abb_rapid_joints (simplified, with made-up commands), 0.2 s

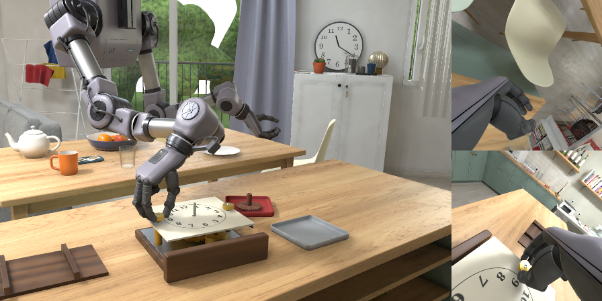R joints 35 21 57 -18 -108 109, 488 -561 946, 0 -1 -100, -60 -80 0, 17, tips 14 30 124, 22 61 125, 5 62 125, -12 43 56, -28 40 51. L joints 4 4 111 154 69 34, 558 308 999, 84 55 4, -3 -2 100, 17, tips 15 -31 124, 22 -62 125, 5 -63 125, -12 -63 121, -32 -64 109. Torso joints 536. Base. Camera 891 -1374 1301, -29 93 -23, 95 31 2
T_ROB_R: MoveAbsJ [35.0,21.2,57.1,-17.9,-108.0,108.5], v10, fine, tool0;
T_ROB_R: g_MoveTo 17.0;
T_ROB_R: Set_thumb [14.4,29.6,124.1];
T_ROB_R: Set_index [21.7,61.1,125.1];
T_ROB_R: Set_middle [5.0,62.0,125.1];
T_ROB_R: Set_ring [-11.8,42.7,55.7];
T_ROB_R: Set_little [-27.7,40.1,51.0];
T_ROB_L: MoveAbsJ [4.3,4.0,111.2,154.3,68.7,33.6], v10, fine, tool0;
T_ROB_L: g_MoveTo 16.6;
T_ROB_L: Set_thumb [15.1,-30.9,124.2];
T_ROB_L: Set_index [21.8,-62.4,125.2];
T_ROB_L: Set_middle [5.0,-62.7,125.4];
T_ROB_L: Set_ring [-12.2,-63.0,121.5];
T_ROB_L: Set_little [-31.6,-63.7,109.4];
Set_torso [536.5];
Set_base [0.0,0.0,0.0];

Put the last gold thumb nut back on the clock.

T_ROB_R: MoveAbsJ [33.9,21.3,58.8,-18.1,-107.3,106.4], v40, fine, tool0;
T_ROB_R: g_MoveTo 2.1;
T_ROB_R: Set_thumb [15.4,38.6,122.1];
T_ROB_R: Set_index [21.7,57.1,124.1];
T_ROB_R: Set_middle [5.0,58.0,124.1];
T_ROB_R: Set_ring [-11.6,42.4,55.8];
T_ROB_R: Set_little [-27.5,40.2,50.9];
T_ROB_L: g_MoveTo 16.5;
T_ROB_L: Set_thumb [15.1,-30.6,124.3];
T_ROB_L: Set_index [21.4,-62.4,125.2];
T_ROB_L: Set_middle [5.0,-63.5,125.1];
T_ROB_L: Set_ring [-11.9,-62.9,121.5];
T_ROB_L: Set_little [-31.9,-63.1,108.9];
